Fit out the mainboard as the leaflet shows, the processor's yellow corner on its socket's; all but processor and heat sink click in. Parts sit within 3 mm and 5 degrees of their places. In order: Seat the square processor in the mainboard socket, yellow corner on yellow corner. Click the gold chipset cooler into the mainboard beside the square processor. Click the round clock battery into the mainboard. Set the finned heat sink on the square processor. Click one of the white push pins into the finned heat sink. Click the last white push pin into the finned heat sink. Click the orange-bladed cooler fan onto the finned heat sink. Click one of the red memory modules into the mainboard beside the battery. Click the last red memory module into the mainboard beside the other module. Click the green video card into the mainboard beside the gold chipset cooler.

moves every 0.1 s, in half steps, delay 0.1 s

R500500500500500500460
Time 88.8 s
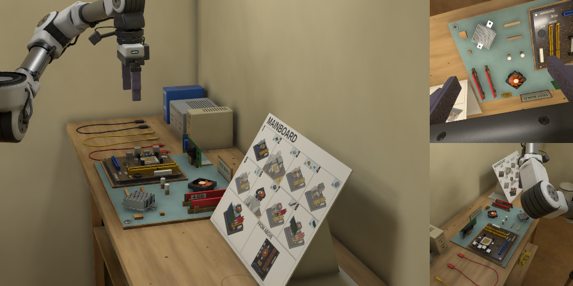C517 R449604689501600499471501596110e390575752

R503502505500492500460
R509508514500482500460
R520516529500462500460
R529522542500444500460
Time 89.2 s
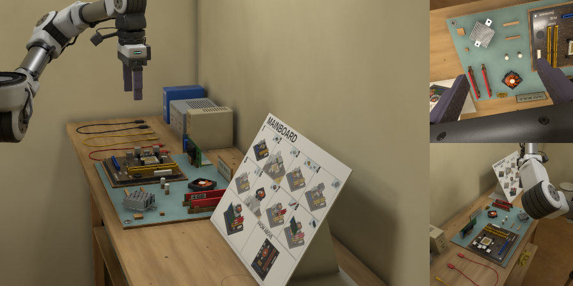C517 R451605691501600499463501593078e390575752

R536526553500428500464
R540530560500420500500e486506506
R541534563500416500500e493510507
R542536564500414500500e502520510
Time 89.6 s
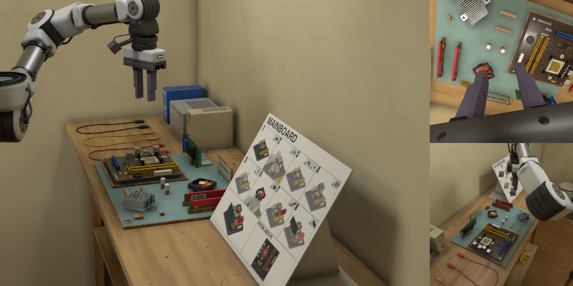C517 R458611702500600499422501563035e386574753

R542536564500414500500e505520510
R543536563500414500500e504512504
R543536563501414499500e506508502
R542538564501414499500e512522508
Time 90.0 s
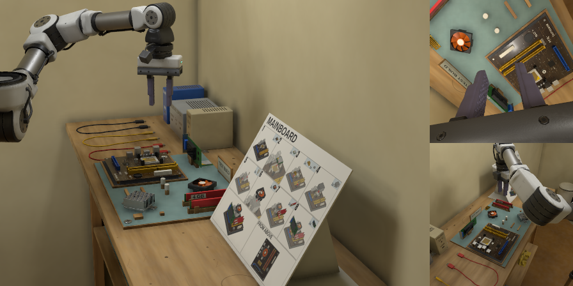C517 R467618715500600499400500507035e386577754

R543540563500414500500e515522508
R543544563500414500500
R543544563501414501500
R543546563503414500500e521520503
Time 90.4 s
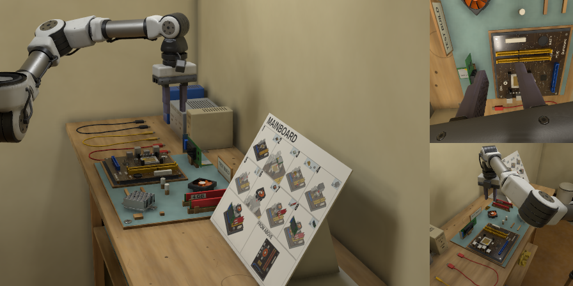C517 R476627728500600499414500449035e389580755

R543550563501414499500e526538510
R543556563500414500500e527538508
R542560564500414500500
R543566563500414500500
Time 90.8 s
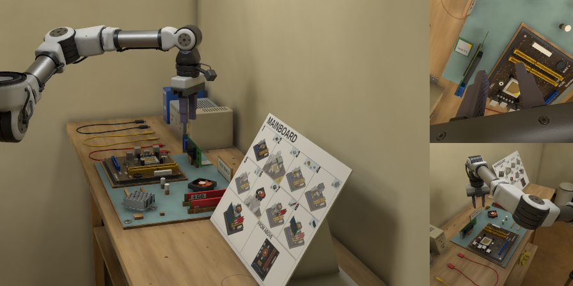C517 R484637741500600499458499409035e394586756

R542576561501416499500
R540586557500422500500
R534592546501434501500
R526596534500450500500
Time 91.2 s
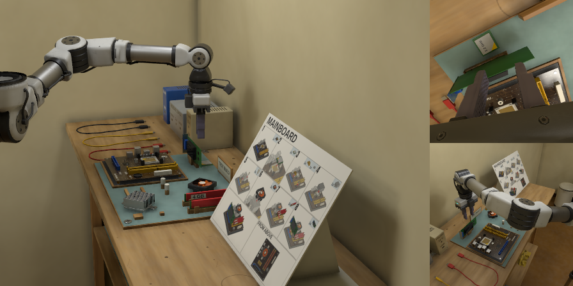C517 R493653753500600499514499401035e401592756

R517586520501468499500
R506568511
R503540503501496499500
R501518499
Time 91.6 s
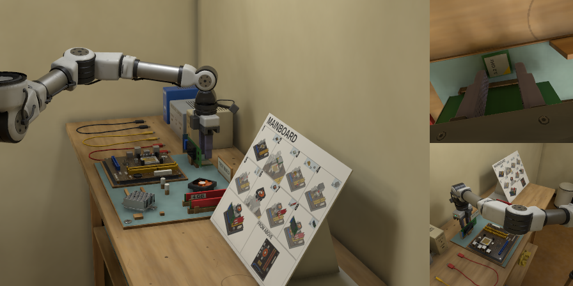C517 R496669757500600499533499406035e405600757

hold
hold
hold
R499506504
R498514509503500500500
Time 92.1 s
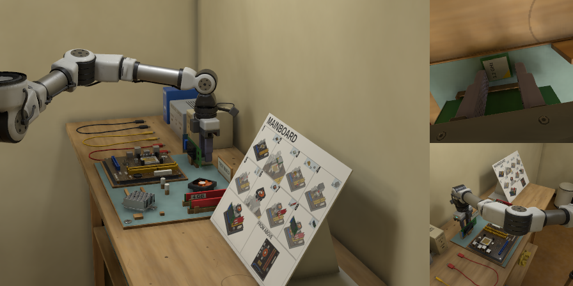C517 R496670757501600499533499406035e405601757

R498518509
R499516504
R499512501
hold
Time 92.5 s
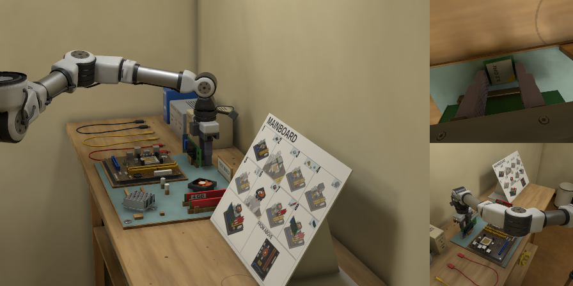C517 R495673758501600501533500406035e405602757

R500502500
hold
hold
R500500500500500500497
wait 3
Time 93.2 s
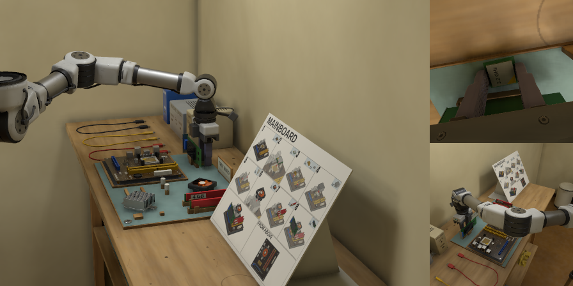C517 R495674758501600501533500406035e405603757

R500500500500500500497
hold
R500500500500500500497
hold
R500490500
R500472500
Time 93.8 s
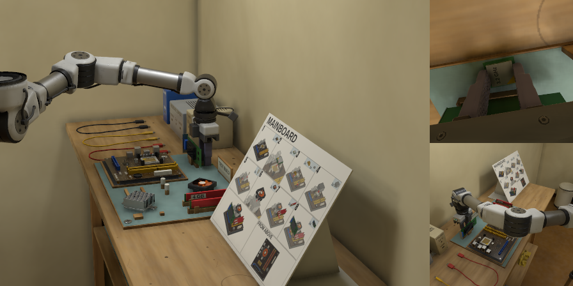C517 R495674758501600501533500406030e405603757

R499444499
R497416500500502500500
R493398499500508500500
R487390499500514500500
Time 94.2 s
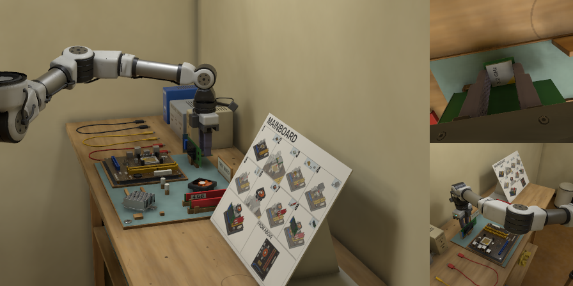C517 R495664758501600501533500406030e404597756

R476390497500524500500
R466394496500538500500
R450412493499556501500
R436440491500572503500
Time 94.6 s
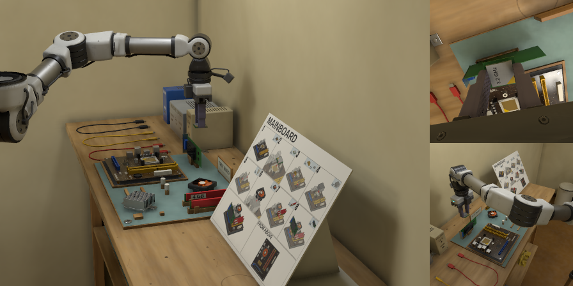C517 R491642758501600501517500401030e399587755

R427474492501582501500
R424504492500584500500
R424534492499584501500
R427558492499586501500
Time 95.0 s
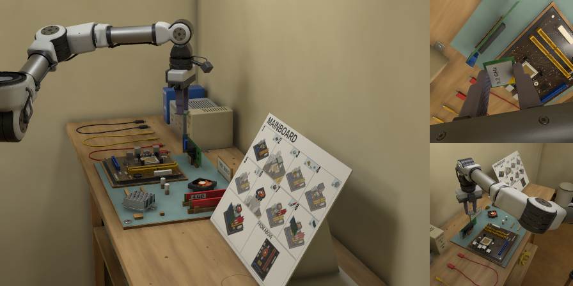C517 R477635756501600501464502407030e386585758

R430576491499582501500
R434588493499576501500
R444594493500566500500
R454594494500554500500
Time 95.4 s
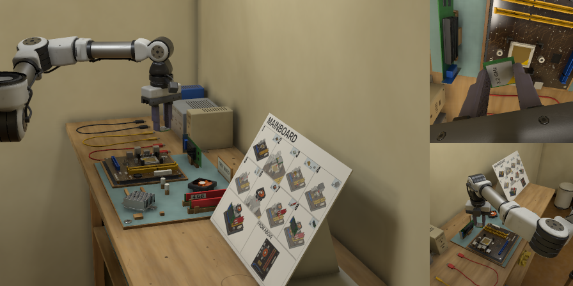C517 R462649754501600501419501441030e372595762

R464582495500540500500
R476562497499526501500
R487538499499516501500
hold
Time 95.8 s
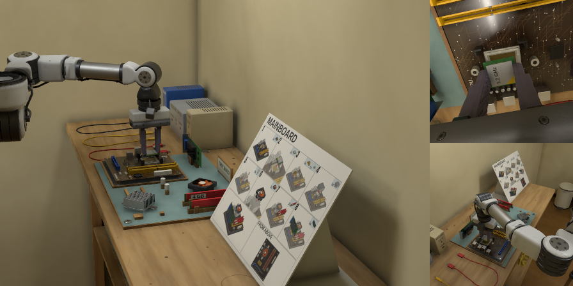C517 R455664754501600501406501467030e364604764

hold
hold
hold
R501502499
R503504497500498500500
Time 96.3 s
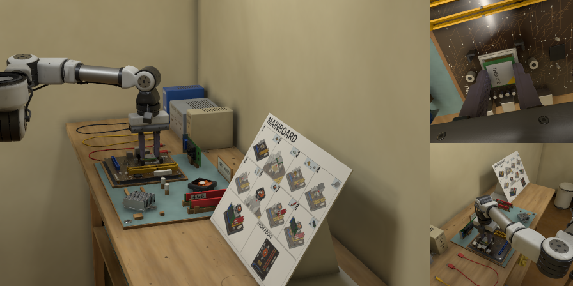C517 R454668754501600500404501471030e364605764

R501506499
R500506500
R500508500
R500508500
